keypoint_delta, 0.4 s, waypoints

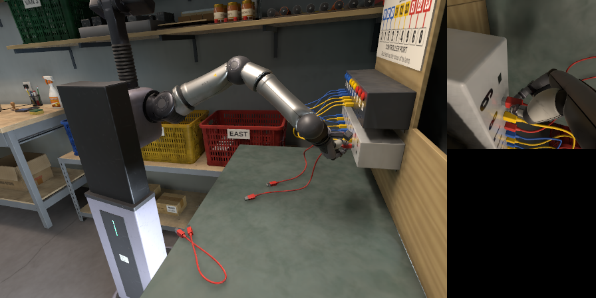R 369 338 762, 87 4 50, -11 99 11, 0, tips 9 33 104, 13 51 106, 6 38 52, -9 37 46. Base. Camera 521, -3 39 92, 100 7 0

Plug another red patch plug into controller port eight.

R504498500500500500500500500t508535479i508461474m500500500r500500500 B500500500
